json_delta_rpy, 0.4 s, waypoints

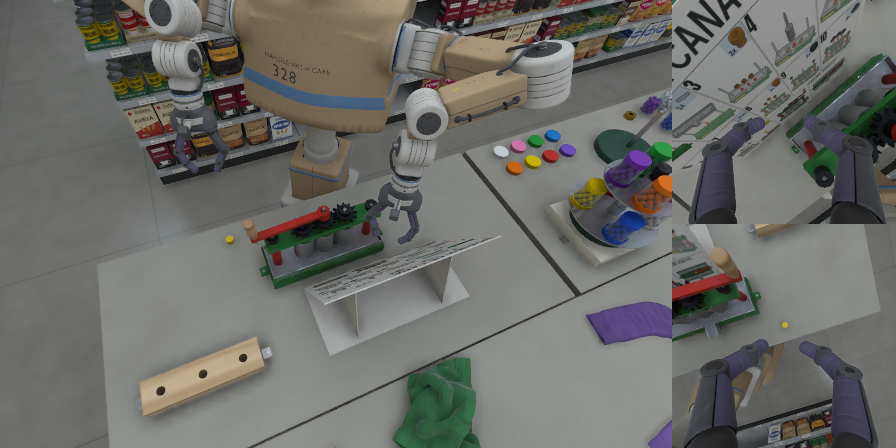R 400 -143 316, 26 9 -96, 35 -94 0, 36, tips 0 -26 146, 0 26 147. L 384 304 226, 26 0 -97, 0 -100 0, 45, tips 0 31 146, 0 -30 147. Base. Camera 843 294 944, -52 -14 -84, -31 95 3

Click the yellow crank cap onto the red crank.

{"right": {"position": {"x": 0.1, "y": 0.5, "z": 0.0}, "rotation": {"roll": 0.0, "pitch": 0.0, "yaw": -0.3}, "grip": 0.29, "thumb": {"thumb_x": 0.0, "thumb_y": -0.2, "thumb_z": 0.1}, "index": {"index_x": 0.0, "index_y": 0.3, "index_z": 0.1}}, "left": {"position": {"x": 0.4, "y": 0.8, "z": -0.4}, "grip": 0.35, "thumb": {"thumb_x": 0.0, "thumb_y": 0.0, "thumb_z": 0.2}, "index": {"index_x": 0.0, "index_y": -0.1, "index_z": -0.1}}, "base": {"forward": -1.3, "left": -0.3, "turn_left": 5.5}}
